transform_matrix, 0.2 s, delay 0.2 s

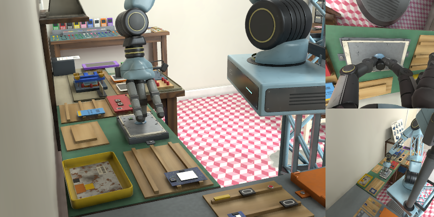R 456 -51 50, -4 19 -98, -24 95 19, 6, tips 0 -17 173, 30 126 155, 0 13 177, -30 125 157. Base. Camera 428 1025 442, -4 -94 -33, -100 5 -4
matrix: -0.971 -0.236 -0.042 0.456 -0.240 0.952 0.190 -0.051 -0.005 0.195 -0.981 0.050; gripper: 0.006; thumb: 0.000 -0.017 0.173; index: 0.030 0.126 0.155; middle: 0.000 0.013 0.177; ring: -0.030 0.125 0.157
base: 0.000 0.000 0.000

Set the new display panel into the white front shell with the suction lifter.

matrix: -0.973 -0.217 -0.078 0.457 -0.231 0.915 0.330 -0.054 0.000 0.339 -0.941 0.050; gripper: 0.000; thumb: 0.000 0.016 0.155; middle: 0.000 -0.038 0.139; ring: -0.030 0.127 0.156
